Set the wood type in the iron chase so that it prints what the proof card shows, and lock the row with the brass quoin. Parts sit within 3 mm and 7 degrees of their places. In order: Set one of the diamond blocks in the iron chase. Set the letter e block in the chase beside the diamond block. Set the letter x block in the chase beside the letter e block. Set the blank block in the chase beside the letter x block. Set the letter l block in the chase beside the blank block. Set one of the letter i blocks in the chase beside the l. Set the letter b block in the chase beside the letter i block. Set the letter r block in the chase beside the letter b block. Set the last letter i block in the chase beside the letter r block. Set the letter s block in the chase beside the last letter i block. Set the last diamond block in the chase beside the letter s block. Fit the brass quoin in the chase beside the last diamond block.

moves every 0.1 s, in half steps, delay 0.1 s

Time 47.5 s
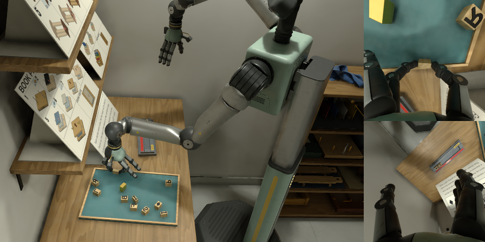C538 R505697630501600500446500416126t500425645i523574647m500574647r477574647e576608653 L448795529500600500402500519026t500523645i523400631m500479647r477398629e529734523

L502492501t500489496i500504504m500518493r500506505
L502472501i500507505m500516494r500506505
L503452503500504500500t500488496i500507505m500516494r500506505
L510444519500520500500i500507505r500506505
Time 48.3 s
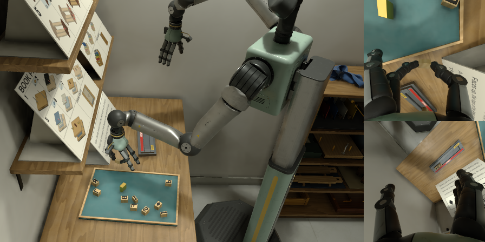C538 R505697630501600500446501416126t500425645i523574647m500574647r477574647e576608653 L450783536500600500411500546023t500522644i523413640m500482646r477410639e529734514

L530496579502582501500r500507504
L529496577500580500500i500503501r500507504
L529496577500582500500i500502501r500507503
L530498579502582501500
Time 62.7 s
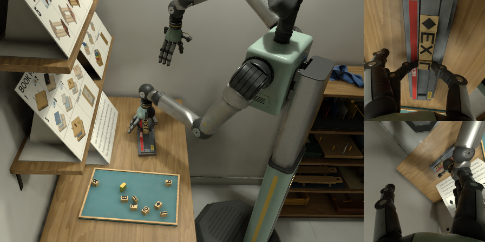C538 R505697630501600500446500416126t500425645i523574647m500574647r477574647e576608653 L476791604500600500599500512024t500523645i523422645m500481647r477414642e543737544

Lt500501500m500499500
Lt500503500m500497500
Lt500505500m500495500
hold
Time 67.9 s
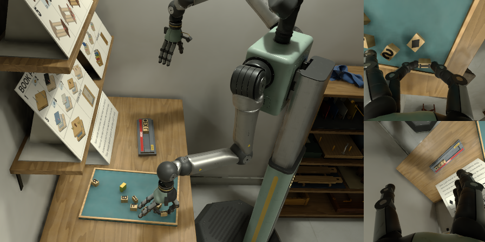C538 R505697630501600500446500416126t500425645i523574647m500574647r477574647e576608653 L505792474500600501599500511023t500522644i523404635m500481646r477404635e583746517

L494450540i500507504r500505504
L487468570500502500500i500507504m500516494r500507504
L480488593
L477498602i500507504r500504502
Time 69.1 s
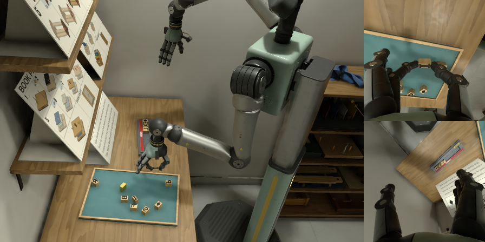C538 R505697630501600500446500416126t500425645i523574647m500574647r477574647e576608653 L492783528500600500600500507023t500522644i523422645m500481646r477420645e579746512

L476498604502502501500
L476498604r500502501
L477498602502502501500
L477500602502504501500
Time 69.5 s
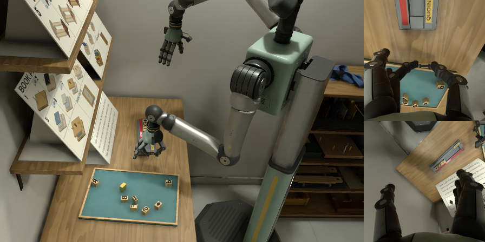C538 R505697630501600500446500416126t500425645i523574647m500574647r477574647e576608653 L487783551500600500600500506023t500522644i523423645m500481646r477420644e568746515

L476500604
L477500602
L479502603502502501500
L479502603
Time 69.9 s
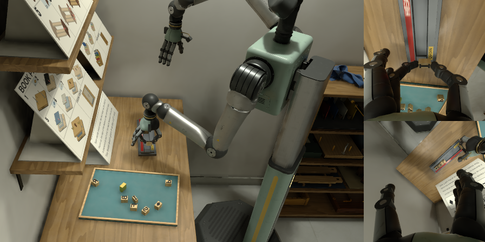C538 R505697630501600500446500416126t500425645i523574647m500574647r477574647e576608653 L482783573500600500600500505023t500522644i523423645m500481646r477422645e556744525

L478502599502502501500
L482500578
L489500558500502500500
L496500528
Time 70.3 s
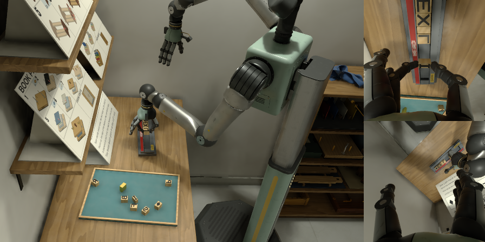C538 R505697630501600500446500416126t500425645i523574647m500574647r477574647e576608653 L477784594501600500600499503023t500522644i523423645m500481646r477422645e547740537

L502498507
hold
hold
L500510504502498501500
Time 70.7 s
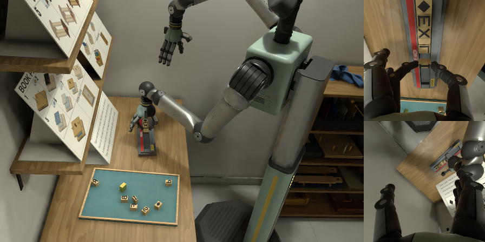C538 R505697630501600500446500416126t500425645i523574647m500574647r477574647e576608653 L476785597501600500600499503023t500522644i523423645m500481646r477422645e545739539

L501522509502496501500
L502524507499496502500
L501518503
L503514499
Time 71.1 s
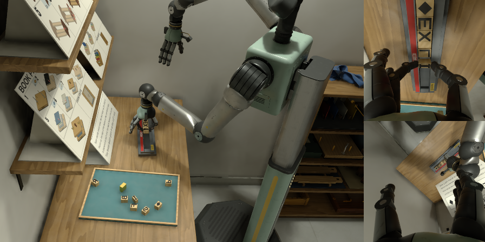C538 R505697630501600500446500416126t500425645i523574647m500574647r477574647e576608653 L476788599500600500600500505023t500522644i523423645m500481646r477422645e545738540

L503512499
L501508503
L500502506t500491497m500512496
L500498506t500497499m500504499
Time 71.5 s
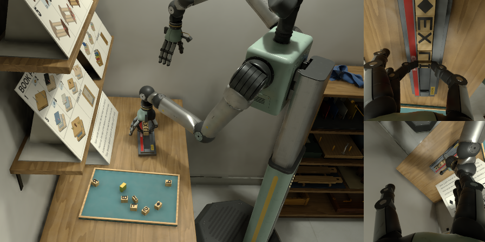C538 R505697630501600500446500416126t500425645i523574647m500574647r477574647e576608653 L476791599500600500600500505023t500522644i523423645m500481646r477422645e545738540

L500498504t500501500m500499500
L501498503
Lt500501500m500499500
Lt500501500
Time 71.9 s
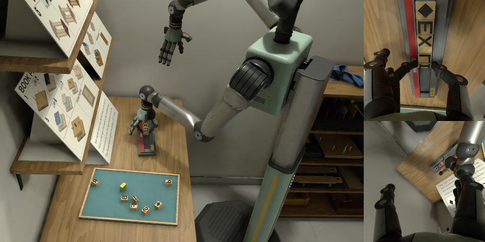C538 R505697630501600500446500416126t500425645i523574647m500574647r477574647e576608653 L476792600500600500600500505026t500523644i523423645m500479646r477422645e545738541

Lt500503500m500497500
Lt500504500
hold
L503494499t500502500i500490495m500497500r500490495
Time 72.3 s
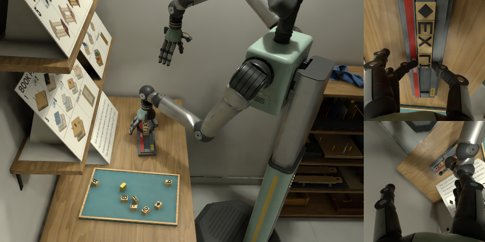C538 R505697630501600500446500416126t500425645i523574647m500574647r477574647e576608653 L476791600500600500600500505030t500525644i523423645m500478646r477422645e545738541

L503474497i500483491r500485491
L502454490i500482489r500484491
L496458458500502500500i500486490r500487491
L493474421500506500500i500490492m500499500r500488491
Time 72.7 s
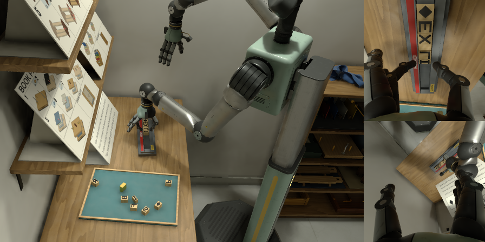C538 R505697630501600500446500416126t500425645i523574647m500574647r477574647e576608653 L476787599500600500600500505035t500527645i523409638m500475646r477410639e545738540

L491486398500508500500i500493494r500494495
L489492391500508500500i500495496r500492493
L490496390498508499500r500496496
L489498391498506499500r500496497
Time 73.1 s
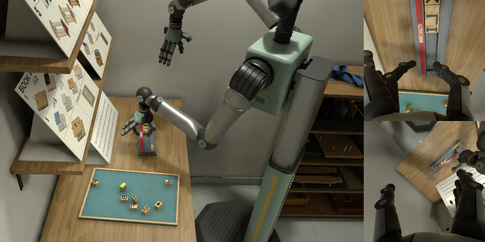C538 R505697630501600500446500416126t500425645i523574647m500574647r477574647e576608653 L474783580499600501600501500035t500527645i523399630m500474646r477401632e549742531

L490498394500506500500
L491498392500508500500r500497497
L491498392498508499500r500499499
L489498391498508499500
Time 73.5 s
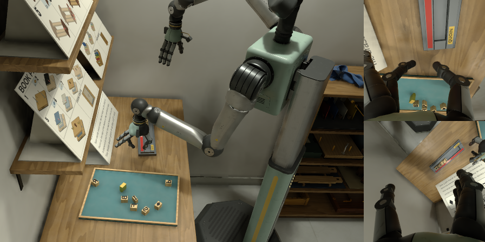C538 R505697630501600500446500416126t500425645i523574647m500574647r477574647e576608653 L471783556500600501600500494035t500527645i523397629m500474646r477398630e554744524

L490500390498508499500
L491500392499508502500
L491500392499508502500
L491500392498506499500
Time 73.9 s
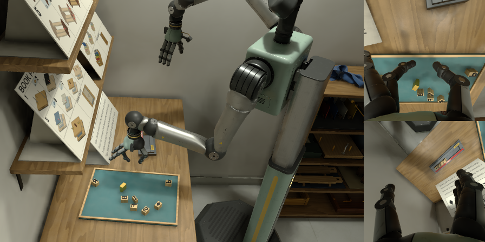C538 R505697630501600500446500416126t500425645i523574647m500574647r477574647e576608653 L468783532500600501599500488035t500527645i523397629m500474646r477398629e556744520

L489500391498506499500
L488500393497508501500
L490502394497508501500
L491500398500508500500
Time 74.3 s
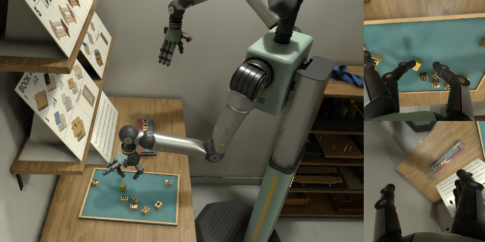C538 R505697630501600500446500416126t500425645i523574647m500574647r477574647e576608653 L465783508500600501598500483035t500527645i523397629m500474646r477398629e553744516

L495500415500506500500
L496500441497504501500
L498498470497502501500
hold
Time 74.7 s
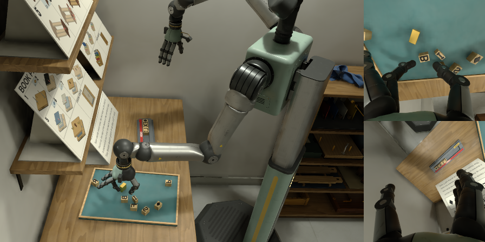C538 R505697630501600500446500416126t500425645i523574647m500574647r477574647e576608653 L462784490500600501598500478035t500527645i523398629m500474646r477398629e549743513

hold
hold
L503498499
L502504501
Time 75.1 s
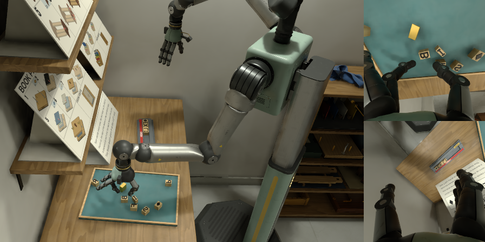C538 R505697630501600500446500416126t500425645i523574647m500574647r477574647e576608653 L462784489500600500597500478035t500527645i523398629m500474646r477398629e549743512

L502518507
L503528510500502500500
L504530508
L503526503t500497500m500503500
